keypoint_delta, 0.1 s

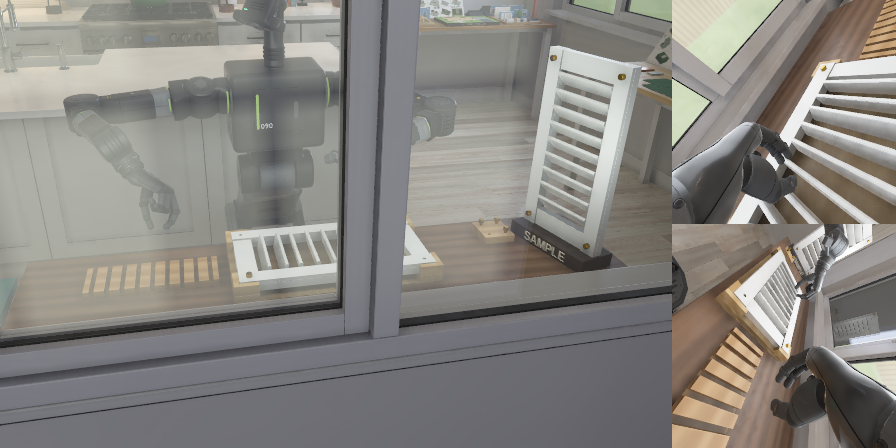R -426 711 1416, 2 91 -42, 100 0 5, 23, tips 15 28 125, 24 65 125, 6 66 126, -10 40 66, -22 39 59. L 43 769 1479, 0 100 -1, 33 1 94, 23, tips 15 -28 125, 24 -65 125, 7 -65 126, -10 -40 66, -21 -39 60. Base. Camera 1653, 1 45 89, 100 -1 0

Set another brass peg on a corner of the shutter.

R500501500496500500505500501t499499500i500500500m500500500r500500500l501500499 L548501528501499507500500498t500500500r500499500l500500500
